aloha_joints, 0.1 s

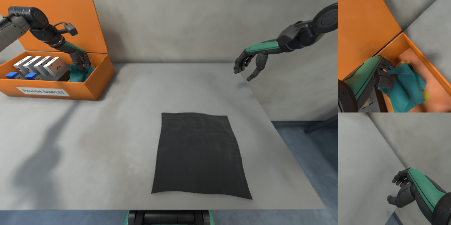R joints 89 70 -62 102 84 -68 5, 584 -293 103, -2 -1 -100, 90 43 -2, 42, tips 15 18 124, 21 75 125, 4 75 125, -13 75 121, -28 78 109. L joints 98 48 -71 55 77 -76 1, 678 400 51, -26 3 -97, -96 7 26, 0, tips 15 -48 120, 20 -61 125, 3 -56 125, -13 -53 122, -28 -55 110. Torso joints 141. Base. Head 0 38. Camera 198 0 367, 60 0 -80, 0 -100 0
[1.706, 0.838, -1.240, 0.963, 1.348, -1.325, 0.018, 0.00, 0.015, -0.048, 0.120, 0.020, -0.061, 0.125, 0.003, -0.056, 0.125, -0.013, -0.053, 0.122, -0.028, -0.055, 0.110, 1.550, 1.218, -1.077, 1.779, 1.466, -1.184, 0.089, 0.44, 0.015, 0.018, 0.124, 0.021, 0.075, 0.125, 0.004, 0.075, 0.125, -0.013, 0.075, 0.121, -0.028, 0.078, 0.109, 0.141, 0.000, 0.000, 0.000, -0.001, 0.665]

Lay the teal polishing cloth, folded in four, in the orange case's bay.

[1.706, 0.838, -1.241, 0.964, 1.346, -1.323, 0.020, 0.00, 0.018, -0.065, 0.112, 0.020, -0.045, 0.119, 0.004, -0.050, 0.122, -0.013, -0.054, 0.122, -0.028, -0.056, 0.110, 1.550, 1.218, -1.077, 1.779, 1.466, -1.184, 0.089, 0.44, 0.015, 0.018, 0.124, 0.021, 0.075, 0.125, 0.004, 0.075, 0.125, -0.013, 0.075, 0.121, -0.028, 0.078, 0.109, 0.141, 0.000, 0.000, 0.000, 0.001, 0.665]
